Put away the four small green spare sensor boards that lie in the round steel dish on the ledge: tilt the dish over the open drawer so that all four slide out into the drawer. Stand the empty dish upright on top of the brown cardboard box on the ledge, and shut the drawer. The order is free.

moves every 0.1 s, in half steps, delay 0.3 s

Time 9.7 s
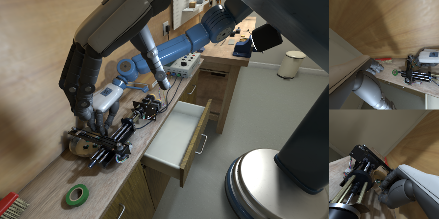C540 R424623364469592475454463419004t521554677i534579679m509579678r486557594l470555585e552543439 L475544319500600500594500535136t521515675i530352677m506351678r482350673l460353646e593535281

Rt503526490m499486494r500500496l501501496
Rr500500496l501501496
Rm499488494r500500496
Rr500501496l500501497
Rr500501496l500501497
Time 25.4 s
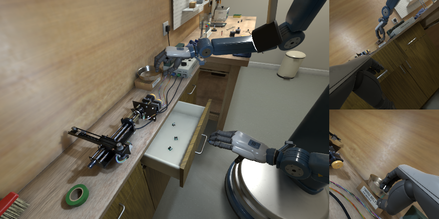C540 R485609467439579504421439496033t521539677i533593678m509593678r486557589l469556580e655571473 L562666367459585533565553446136t521516675i530351677m506351678r482350673l460353646e679574270

Rr500500502
hold
hold
R508482498 L491496504
R514466499 L478494511
R520450500 L468490515
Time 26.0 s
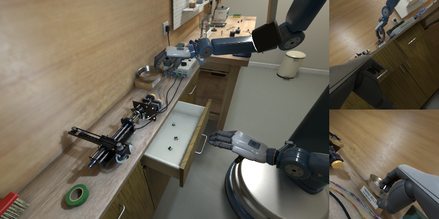C540 R485609467439579504421439496032t521540677i533593678m509593678r486557594l469556584e655571473 L562666367459585533565553446136t521516675i530351677m506351678r482350673l460353646e679574270

R527442503t500499500i500501500m500501500 L469492517
R542440504t500496500i500505500m500505500 L466492515
R556442503t500492500i500508500m500508500 L465492517
R577446505t500490500i500510500m500510500 L457492519
R591446508t500489500i500511500m500511500 L446494523
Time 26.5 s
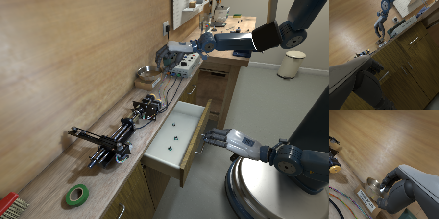C540 R488601467439579504421439496032t521540677i533593678m509593678r486557594l469556584e659569475 L556665369459585534566553446136t521516675i530351677m506351678r482350673l460353646e674574272

R593450507t500489500i500511500m500511500 L433494530r499497499
R581454506t500488500i500511500m500511500 L425494534r499495499
R562468504t501488500i500511500m500511500 L422496536r499494499
R542478504t501488500i500511500m500511500 L421496534r499493499
R522488500t500490500i500509500m500509500 L423496534r499493498
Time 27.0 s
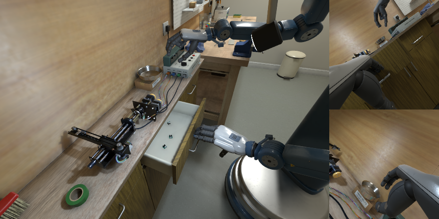C540 R508587469438579505421438496061t521526677i533608678m509608678r486557594l469556584e678562479 L543664375459585534565553446136t521516675i530351677m506351678r483354673l460353646e661575278

Rm500506500 L427494533r499493498
L437494529r498493498
L450496525
R504496499 L463496518r499494498
L474496512
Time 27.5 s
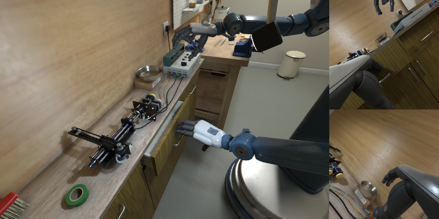C540 R517582469439579504421439496092t521509677i533623678m509623678r486557594l469556584e688557480 L523664385459585534565553446136t521516675i530351677m506351678r483352673l460353646e641571289

L477496509
L478496511
L476496511r499496499
L478496511
R502498500 L480498510r500502501
